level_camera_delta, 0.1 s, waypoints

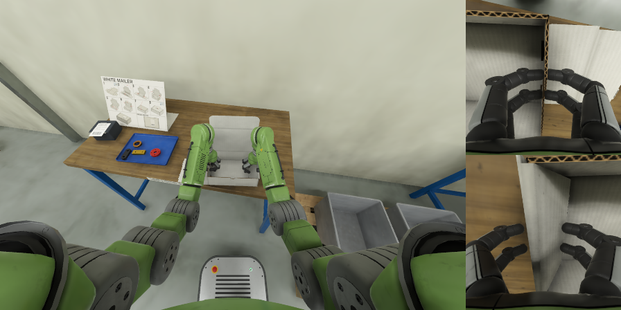R 119 701 445, 0 100 0, -100 0 4, 53, tips 18 -35 134, 18 34 133, -18 35 134, -18 -35 133. L -120 691 451, 0 100 0, -100 0 3, 0, tips 19 9 129, 18 -5 129, -18 -7 131, -18 7 130. Base. Head 0 52. Camera 726, 0 79 61, 100 0 0

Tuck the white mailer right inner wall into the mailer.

R510506500500500500498t500500500i500499500m500499499r500500500 L500504498500500499501t501501500i500499500m500498500r500502500 B500500500
